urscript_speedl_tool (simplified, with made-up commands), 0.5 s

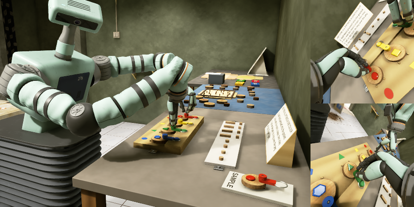R 61 261 842, -1 100 0, 12 0 99, 4, tips 13 31 104, 20 48 106, 6 47 105. L 121 261 1001, -1 100 0, -88 -1 47, 4, tips 13 -31 104, 20 -47 106, 5 -48 105. Base. Camera 1118, 0 23 97, 100 -1 0

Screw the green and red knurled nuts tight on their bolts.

right: speedl(in_tool([-0.002, 0.000, 0.015, -0.01, -0.01, -0.67]), a=5)
right: rq_move(243)
right: set_thumb([0.000, 0.000, 0.000])
right: set_index([0.000, 0.000, 0.000])
right: set_middle([0.000, 0.000, 0.000])
left: speedl(in_tool([-0.001, 0.000, 0.015, 0.02, 0.00, -0.66]), a=5)
left: rq_move(243)
left: set_thumb([0.000, 0.000, 0.000])
left: set_index([0.000, 0.000, 0.000])
left: set_middle([0.000, 0.000, 0.000])
set_base([0.000, 0.000, 0.000])
